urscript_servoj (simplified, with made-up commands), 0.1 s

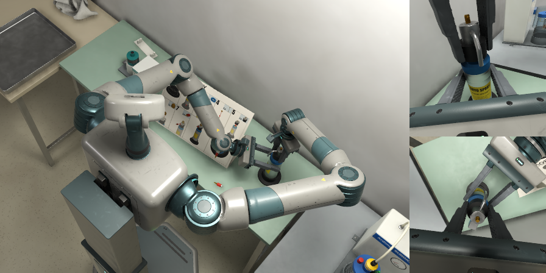R joints 95 40 -113 106 -93 69 92, 584 -216 204, 0 0 -100, 44 90 0, 46. L joints 72 6 -125 94 -30 -43 -63, 589 -222 137, 53 -78 -34, -82 -57 0, 57. Torso joints 904. Base. Camera -309 -488 1761, 41 30 -86, 67 -74 7
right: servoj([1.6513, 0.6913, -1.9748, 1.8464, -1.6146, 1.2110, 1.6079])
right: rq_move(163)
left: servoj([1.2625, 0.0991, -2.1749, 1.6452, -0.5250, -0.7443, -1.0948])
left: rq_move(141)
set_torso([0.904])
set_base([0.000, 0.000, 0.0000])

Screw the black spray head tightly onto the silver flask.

right: servoj([1.6333, 0.6903, -1.9612, 1.8392, -1.6256, 1.2180, 2.2524])
right: rq_move(189)
left: servoj([1.2581, 0.0972, -2.1772, 1.6391, -0.5254, -0.7436, -1.0951])
left: rq_move(167)
set_torso([0.907])
set_base([0.000, 0.000, -0.0004])
